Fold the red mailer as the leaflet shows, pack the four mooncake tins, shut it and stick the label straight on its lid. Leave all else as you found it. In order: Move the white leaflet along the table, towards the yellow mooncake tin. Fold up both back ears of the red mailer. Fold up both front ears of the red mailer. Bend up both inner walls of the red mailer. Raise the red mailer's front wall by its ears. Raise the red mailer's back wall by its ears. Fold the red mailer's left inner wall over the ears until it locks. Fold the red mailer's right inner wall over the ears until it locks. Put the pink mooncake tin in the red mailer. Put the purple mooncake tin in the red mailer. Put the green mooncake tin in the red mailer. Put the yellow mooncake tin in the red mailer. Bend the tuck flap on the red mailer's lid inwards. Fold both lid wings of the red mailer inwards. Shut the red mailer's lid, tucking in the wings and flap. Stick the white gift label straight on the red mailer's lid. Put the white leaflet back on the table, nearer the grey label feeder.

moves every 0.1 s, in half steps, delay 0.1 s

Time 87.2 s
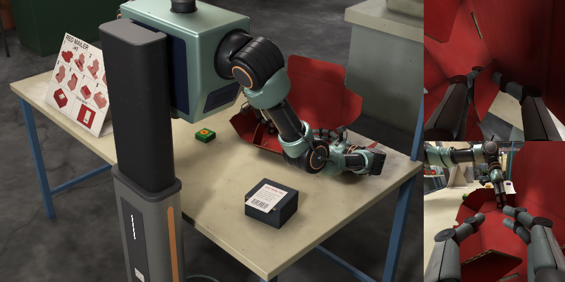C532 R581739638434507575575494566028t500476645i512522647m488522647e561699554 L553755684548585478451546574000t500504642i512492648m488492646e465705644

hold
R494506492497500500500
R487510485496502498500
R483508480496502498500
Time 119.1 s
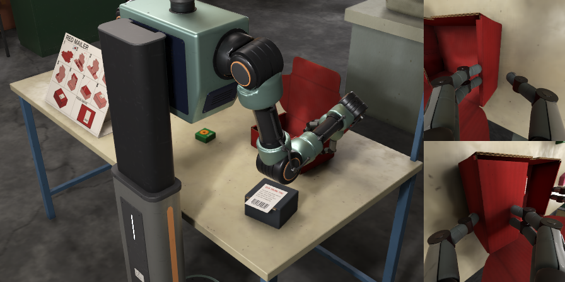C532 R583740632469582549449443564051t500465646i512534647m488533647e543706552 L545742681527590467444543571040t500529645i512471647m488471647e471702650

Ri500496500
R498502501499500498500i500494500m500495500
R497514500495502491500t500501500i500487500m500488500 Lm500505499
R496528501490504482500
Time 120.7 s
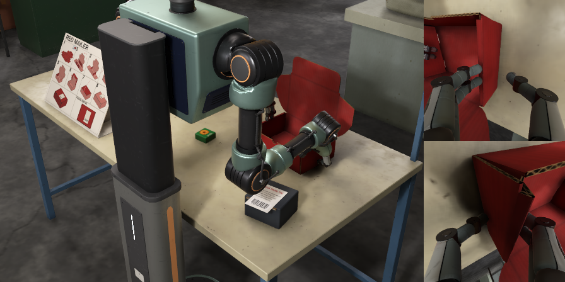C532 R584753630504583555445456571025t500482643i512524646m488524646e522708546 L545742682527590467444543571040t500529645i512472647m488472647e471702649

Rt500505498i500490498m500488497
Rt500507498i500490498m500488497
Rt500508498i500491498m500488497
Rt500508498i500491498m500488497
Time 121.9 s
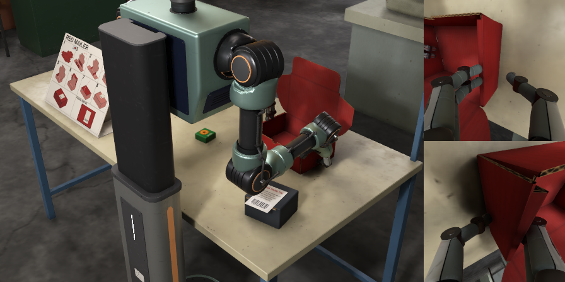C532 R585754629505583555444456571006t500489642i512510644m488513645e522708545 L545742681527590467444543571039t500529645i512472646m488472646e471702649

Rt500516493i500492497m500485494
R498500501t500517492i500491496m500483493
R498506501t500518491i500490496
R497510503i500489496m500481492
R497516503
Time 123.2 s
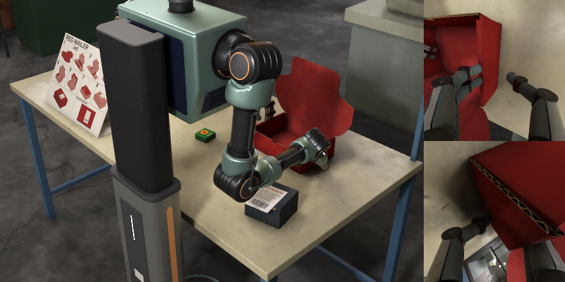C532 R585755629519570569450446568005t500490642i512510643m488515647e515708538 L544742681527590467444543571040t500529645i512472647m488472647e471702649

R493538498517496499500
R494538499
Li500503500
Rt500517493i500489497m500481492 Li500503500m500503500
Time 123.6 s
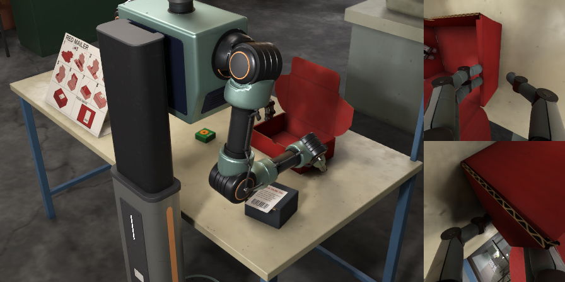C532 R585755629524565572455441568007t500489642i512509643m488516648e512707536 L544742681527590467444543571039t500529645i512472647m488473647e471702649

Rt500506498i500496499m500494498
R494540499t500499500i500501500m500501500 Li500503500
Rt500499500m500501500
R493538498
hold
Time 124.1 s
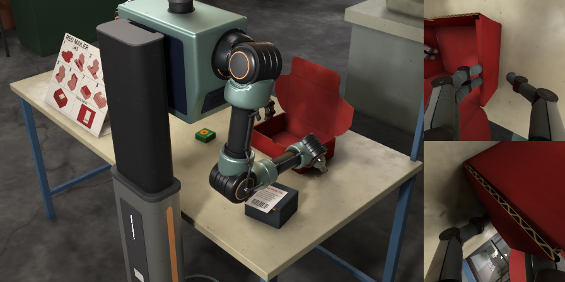C532 R585755630524564573453442567014t500486642i512517644m488518648e512707536 L544742681527590467444543571040t500529645i512472647m488472647e471702649

hold
Rt500495503i500504502m500495498
Rt500498502i500502502m500492497
Rt500503500i500497501m500490497
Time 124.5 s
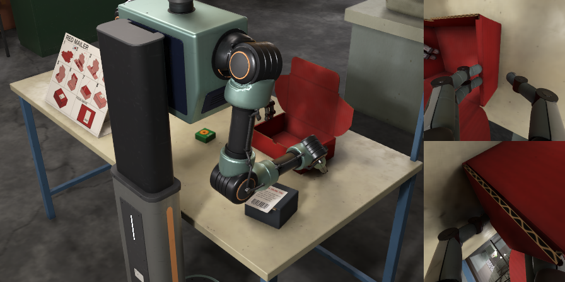C532 R585756630523563574453441566019t500483644i512522645m488517647e513707535 L544742681527590467444543571040t500529645i512472647m488472647e471702649

Rt500508497i500490498m500489496
Li500504499m500503499
hold
Rt500507498i500492499m500491497
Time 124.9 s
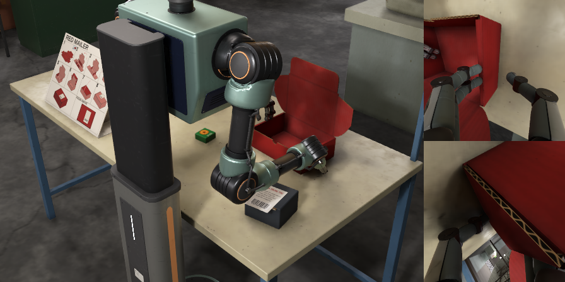C532 R585756630523563574453441565017t500483644i512521645m488515647e513707535 L544742681527590467444543571040t500529645i512471646m488472646e471702649

hold
L504502502500500500500
Lm500504500
Li500504500
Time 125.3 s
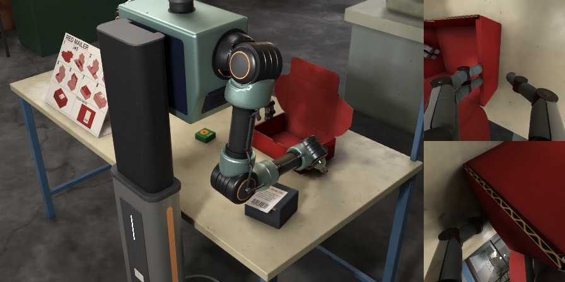C532 R585756630523564574453441566017t500484644i512521645m488515647e513707535 L544742681527590466445544571039t500529645i512472646m488473646e471702650

L504502499m500503501
Lm500502501
L503502500500500500500i500503500
L503502500
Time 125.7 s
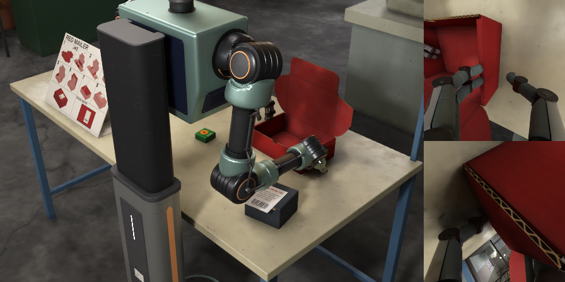C532 R585756630523563574453441566017t500484644i512521645m488515647e513707535 L545741681527590466445543571038t500529645i512473646m488474647e471702649

Li500502500m500500501
Li500502500m500499500
R493526495t500505498i500495499m500493497 Lt500504500i500498500m500496500
R493518495t500502500i500498500m500498500 Lt500510500i500489500m500487499
R495508497t500499500i500501500m500501500 Li500488500m500486499
R495498497506494498500t500498500i500502500m500502500 Li500488500m500488499
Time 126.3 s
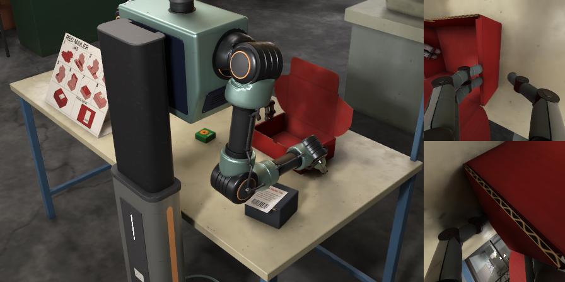C532 R585756630523564574453441566018t500483644i512521645m488515647e513707535 L545742681527590466445544571045t500533645i512471647m488470647e470702650

R495488497505494496500t500497500i500503500m500503500 Li500492499m500497500
R496482498500492497500t500496500i500504500m500504500 Li500498500
R500478500493492498500t500486501i500513501m500516500 Li500502500
R503476500486490502500t500482501i500517501m500520499 L496502498503500503500m500502500
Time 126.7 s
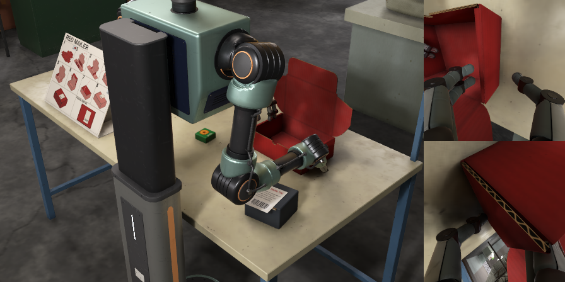C532 R584754629520564574450442564025t500480644i512525645m488518647e513707534 L545742681527590466445543571061t500538645i512459646m488460646e470702649

R503474500480488504500t500485501i500512501 L496506498504498505500m500501500
R504468499475486511500i500504500 L496498498
R504458499473484515500m500503500 L496488498501498502500
R506452498472484516500i500499500 L496476498500498500500
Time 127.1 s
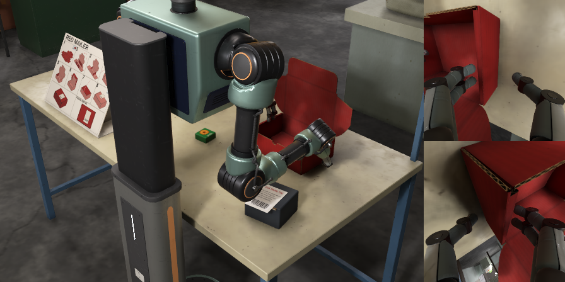C532 R585748629511574566446449567058t500462645i512539646m488537646e518708539 L545742681526591468443541571060t500538645i512462647m488462646e471702648

R506446498473484517500t500499500 L496468498
R507438496473484517500 L496456498
R508438494474486519500 L497450497
R505462493485492513500 L499466498
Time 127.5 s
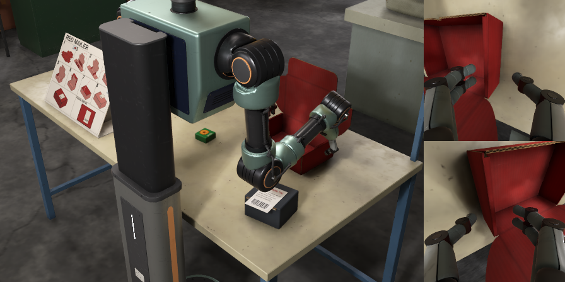C532 R586737629494587550443456570059t500461646i512538646m488538646e532708550 L544735681526591468442541571060t500538645i512462647m488462646e471702649

R500486497
hold
hold
hold
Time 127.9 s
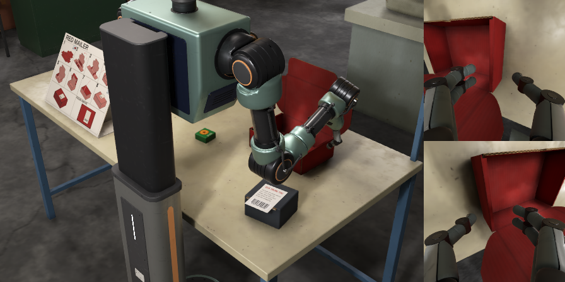C532 R587732628488589543443458571059t500461645i512538646m488538646e537706554 L544731681526591468443541571060t500538645i512462647m488462646e472702650

hold
R499502498 L502500499
hold
hold
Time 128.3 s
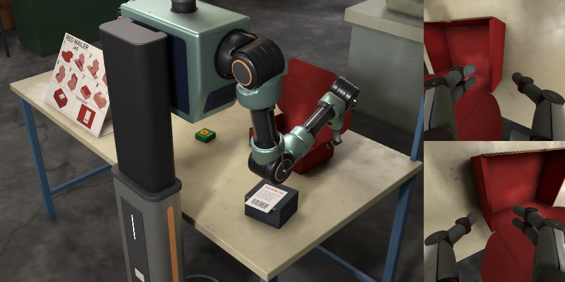C532 R587732628488589543443458571059t500461645i512538646m488538646e537706553 L544731681526591468443541571060t500538645i512462647m488462646e472702650

hold
R495500473493498495500 L472500529505494503500t500509500i500492500m500492500
R494500445489498491500 L448498559514488507500t500517500i500484500m500484500
R490498438488498489500 L437498571516488507500
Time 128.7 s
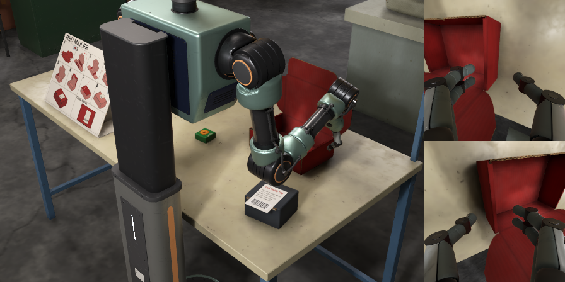C532 R587733624489591540442461572060t500461645i512538646m488538646e537707552 L541732686525593472440538570068t500543645i512458647m488458647e470702651

R489498437488498489500 L436496569516488507500t500509500
R490500438488498489500 L437498568515488508500
R492500437487498490500 L440498568515488508500
R492500437487498490500 L440498571516486507500
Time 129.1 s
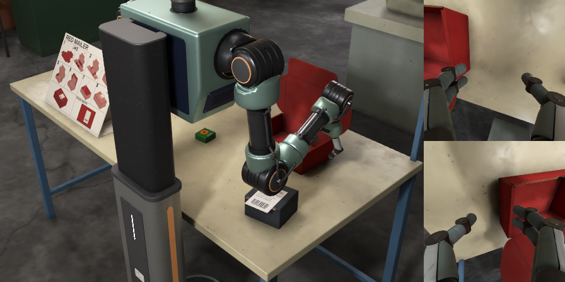C532 R584733610497595532438473574060t500461645i512538646m488538646e533708543 L527731702521596485431526568092t500555645i512446647m488446646e459701660

R492500437487498490500 L438498570516486507500
R492500437487498490500 L437498568516488507500
R492500437488498489500 L438498570516488507500
R492502437488498489500 L438498570516488507500
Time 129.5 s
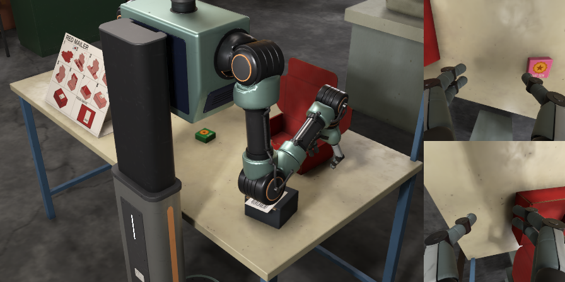C532 R583733597503597523435485575060t500461645i512538646m488538646e530708533 L514731718517598498424514563092t500555645i512446647m488446646e447698669

R492502437485498489500 L438498570516488507500
R492500437485498489500 L438498570518486509500
R491500442489500491500 L443498563515488508500
R495500463493500495500 L465498539509492505500
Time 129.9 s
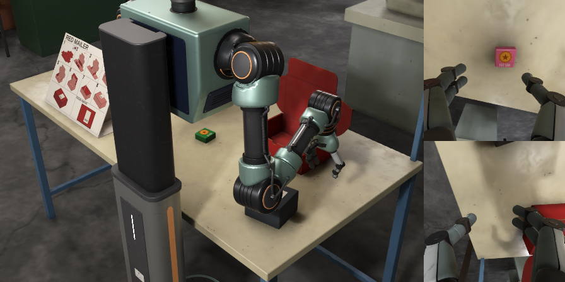C532 R581733585510598514434496575060t500461645i512538646m488538646e526706522 L502731732512599510418504558092t500555645i512446647m488446646e437693676

L489498512
R500500497
hold
hold
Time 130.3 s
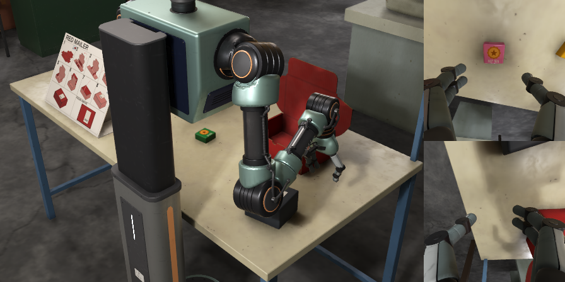C532 R581733580512599511434500575060t500461645i512538646m488538646e526705517 L498731737509599514416500555092t500555645i512446647m488446646e434691677

hold
R497498497 L499496496
R499496496 L499496496
L499496496
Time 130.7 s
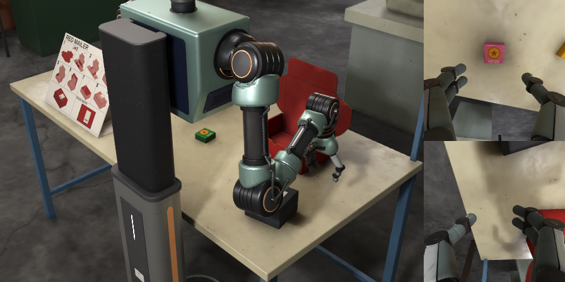C532 R580733580512599511434500575060t500461645i512538646m488538646e526705517 L498731737509598515416500555092t500555645i512446647m488446646e434691677

hold
hold
hold
R499496498 L499494498
R499484498e495486504 L499484498e501486502
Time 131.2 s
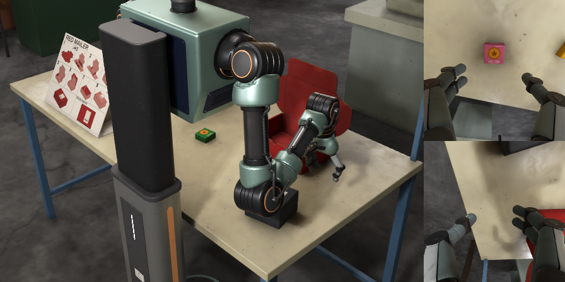C532 R581733580512599511434500575060t500461645i512538646m488538646e527705516 L498731737509599514416500555092t500555645i512446647m488446646e434691677

R499470498e495470504 L499468498e503468500
R500456497e498458501 L499454498e501458502
R500446497e504458502 L499444498e501454504
R500446497e504458502 L500446497e503454503
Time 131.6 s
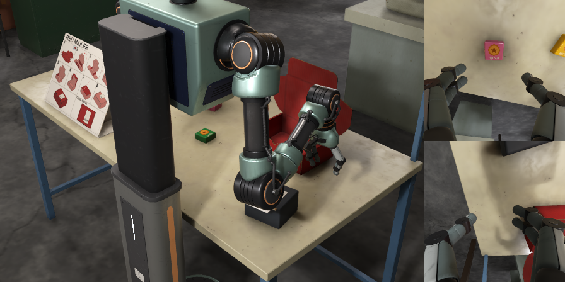C532 R581725580512599511434500575060t500461645i512538646m488538646e526699516 L498723737509599514416500555092t500555645i512446647m488446646e434685678

R500454497e501458502 L500454497e501458502
R499456498500500500500e498458501 L499456498e501458502
R499456498e498458501 L499456498e501458502
R499460498e497460500 L499458498e502460499
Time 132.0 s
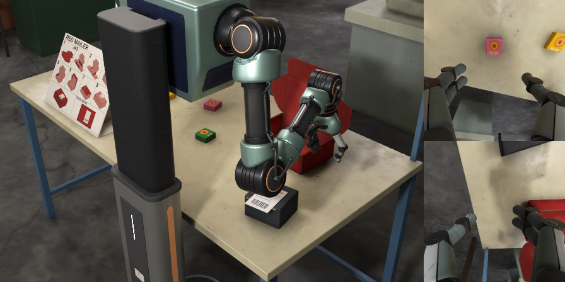C532 R581715580513599511434500575060t500461645i512538646m488538646e527690517 L498713737509599515416500555092t500555645i512446647m488446646e434675678

R500460497e498458501 L500456497e502460499
R500464497e496458501 L500462497e502460499
R500474497e492462499 L499474498e502466496
R499488498
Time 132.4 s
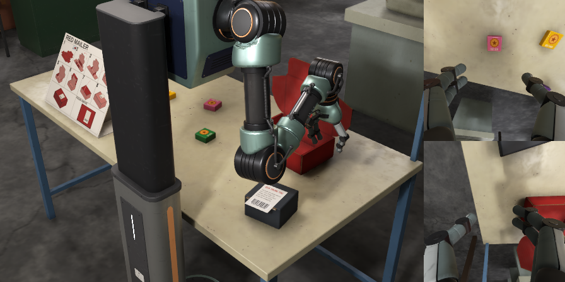C532 R581707580513599511434500575060t500461645i512538646m488538646e527681517 L498705737509598515416500555092t500555645i512446647m488446646e434666678

hold
hold
L500494497
hold
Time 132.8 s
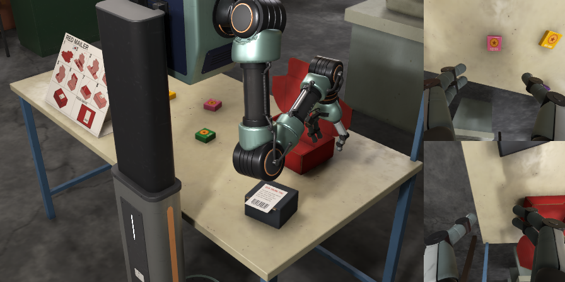C532 R581707580513599511434500575060t500461645i512538646m488538646e526678517 L498705737509599514416500555092t500555645i512446647m488446646e434664677

L499506498
L499542498
L500578497
L500594497
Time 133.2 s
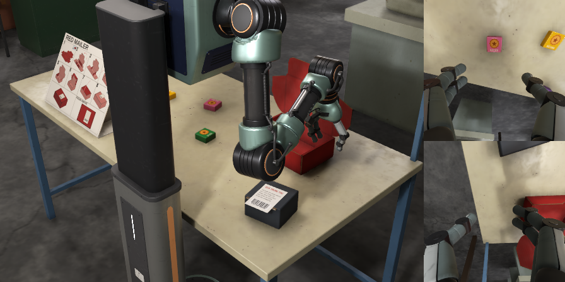C532 R581706580513599511434500575060t500461645i512538646m488538646e526678517 L498711737509599514416500555092t500555645i512446647m488446646e434665676

L502594499
L500592500
L499586498
L500550497
